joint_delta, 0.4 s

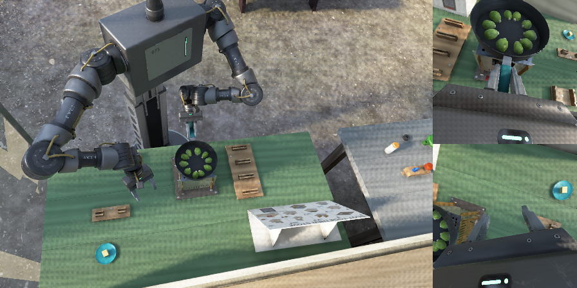R joints 93 59 -125 133 -52 -43 -27, 426 -348 255, 42 0 -91, 0 -100 -1, 70. L joints 60 3 -128 128 -35 -101 -37, 304 -3 196, 66 -39 -64, -50 -86 1, 21. Torso joints 942. Base. Camera 838 -496 1460, -30 38 -87, 65 75 11

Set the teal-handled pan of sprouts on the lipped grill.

R499500500500501499499500 L504471460472489494552479 B500500500
